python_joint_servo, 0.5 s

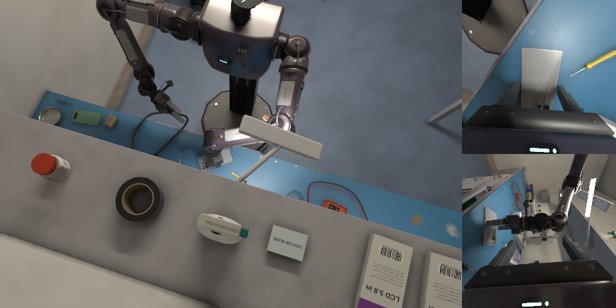R joints 18 94 -77 123 30 44 -35, 353 -185 228, 41 91 0, 0 0 100, 96. L joints 82 8 -113 82 -65 -4 -69, 441 1 30, 0 1 -100, 81 59 0, 77. Torso joints 743. Base. Camera 808 186 1459, -27 -8 -96, -29 96 0
right.servo_j([0.306, 1.633, -1.348, 2.139, 0.532, 0.765, -0.616])
right.gripper.move(0.096)
left.servo_j([1.439, 0.141, -1.975, 1.438, -1.139, -0.075, -1.204])
left.gripper.move(0.077)
torso.move(0.743)
base.move(0.000, 0.000, 0.000)

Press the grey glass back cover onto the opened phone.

left.servo_j([1.435, 0.132, -1.976, 1.424, -1.134, -0.078, -1.207])
left.gripper.move(0.070)
